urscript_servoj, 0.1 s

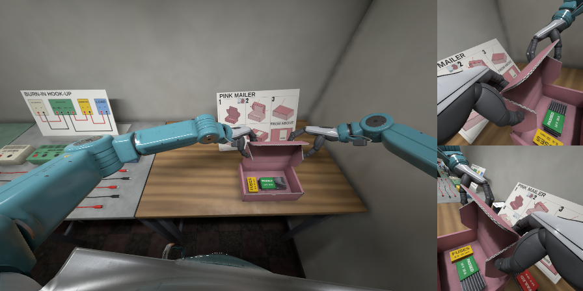R joints 66 56 -73 74 128 -55 -36, 507 -255 1067, -23 45 -86, 75 64 14, 50, tips 15 14 125, 22 79 126, 4 79 126. L joints 65 22 -78 94 50 -42 56, 486 -76 1068, -11 -49 -86, -89 44 -14, 42, tips 14 -19 124, 21 -76 125, 4 -74 125. Torso joints 444. Base. Head 6 48. Camera 109 8 1499, 66 7 -74, 11 -99 0
servoj([1.1481, 0.9699, -1.2752, 1.2927, 2.2259, -0.9598, -0.6223]) # right
rq_move(122) # right
set_thumb([0.015, 0.014, 0.125]) # right
set_index([0.022, 0.079, 0.126]) # right
set_middle([0.004, 0.079, 0.126]) # right
servoj([1.1304, 0.3829, -1.3588, 1.6352, 0.8668, -0.7261, 0.9840]) # left
rq_move(144) # left
set_thumb([0.014, -0.019, 0.124]) # left
set_index([0.021, -0.076, 0.125]) # left
set_middle([0.004, -0.074, 0.125]) # left
set_torso([0.444])
set_base([0.000, 0.000, 0.0000])
set_head([0.1062, 0.8386])

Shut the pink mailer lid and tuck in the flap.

servoj([1.0761, 1.0158, -1.2289, 1.3522, 2.2787, -0.9111, -0.7093]) # right
rq_move(134) # right
set_thumb([0.017, 0.018, 0.124]) # right
set_index([0.022, 0.078, 0.126]) # right
servoj([1.0801, 0.4036, -1.3484, 1.6978, 0.7405, -0.7027, 1.0265]) # left
rq_move(152) # left
set_thumb([0.015, -0.020, 0.124]) # left
set_index([0.021, -0.073, 0.125]) # left
set_middle([0.004, -0.075, 0.125]) # left
set_base([0.000, 0.000, -0.0001])
set_head([0.1037, 0.8396])
